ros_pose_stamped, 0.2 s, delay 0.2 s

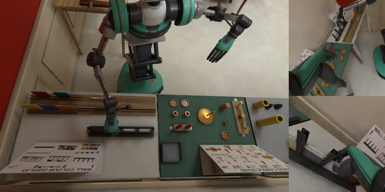R 630 -360 73, 11 1 -99, 96 -24 11, 9, tips 15 34 124, 24 58 125, 6 58 125, -10 43 56, -22 42 51. L 347 333 307, 0 -1 -100, -58 81 -1, 90, tips 15 6 125, 21 -99 125, 4 -99 125, -12 -100 122, -28 -100 105. Base. Camera 788 -321 1083, -31 18 -93, 26 96 10
right_pose: {position: {x: 0.6301, y: -0.3598, z: 0.0734}, orientation: {x: 0.787, y: 0.615, z: 0.048, w: 0.030}}
right_gripper: {position: 0.0094}
right_thumb: {thumb_x: 0.0149, thumb_y: 0.0339, thumb_z: 0.1236}
right_index: {index_x: 0.0236, index_y: 0.0583, index_z: 0.1247}
right_middle: {middle_x: 0.0059, middle_y: 0.0583, middle_z: 0.1247}
right_ring: {ring_x: -0.0101, ring_y: 0.0427, ring_z: 0.0560}
right_little: {little_x: -0.0219, little_y: 0.0418, little_z: 0.0510}
left_pose: {position: {x: 0.3466, y: 0.3335, z: 0.3073}, orientation: {x: 0.306, y: -0.952, z: 0.004, w: 0.001}}
left_gripper: {position: 0.0899}
left_thumb: {thumb_x: 0.0150, thumb_y: 0.0055, thumb_z: 0.1247}
left_index: {index_x: 0.0210, index_y: -0.0993, index_z: 0.1253}
left_middle: {middle_x: 0.0041, middle_y: -0.0994, middle_z: 0.1253}
left_ring: {ring_x: -0.0125, ring_y: -0.0999, ring_z: 0.1216}
left_little: {little_x: -0.0282, little_y: -0.1001, little_z: 0.1046}
base: {forward: 0.0000, left: 0.0000, turn_left: 0.000}

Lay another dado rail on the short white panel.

right_pose: {position: {x: 0.6301, y: -0.3606, z: 0.0739}, orientation: {x: 0.787, y: 0.614, z: 0.051, w: 0.028}}
right_gripper: {position: 0.0171}
right_thumb: {thumb_x: 0.0149, thumb_y: 0.0286, thumb_z: 0.1237}
right_index: {index_x: 0.0236, index_y: 0.0635, index_z: 0.1248}
right_middle: {middle_x: 0.0058, middle_y: 0.0639, middle_z: 0.1248}
right_ring: {ring_x: -0.0102, ring_y: 0.0429, ring_z: 0.0557}
right_little: {little_x: -0.0218, little_y: 0.0419, little_z: 0.0511}
left_pose: {position: {x: 0.3467, y: 0.3330, z: 0.3078}, orientation: {x: 0.306, y: -0.952, z: 0.004, w: 0.001}}
left_gripper: {position: 0.0901}
left_thumb: {thumb_x: 0.0152, thumb_y: 0.0059, thumb_z: 0.1246}
left_index: {index_x: 0.0210, index_y: -0.0990, index_z: 0.1250}
left_middle: {middle_x: 0.0041, middle_y: -0.0989, middle_z: 0.1253}
left_ring: {ring_x: -0.0125, ring_y: -0.1002, ring_z: 0.1216}
left_little: {little_x: -0.0282, little_y: -0.1005, little_z: 0.1046}
base: {forward: 0.0000, left: 0.0001, turn_left: 0.000}
